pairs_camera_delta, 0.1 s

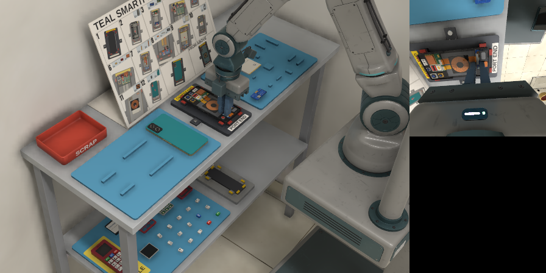R 54 -73 1675, -4 73 68, 78 45 -44, 9. Base. Camera 1134, 4 -72 -69

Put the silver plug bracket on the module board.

position x=+0 y=+0 z=+0 grip=-9 | base forward=+0 left=+0 turn_left=+0.0
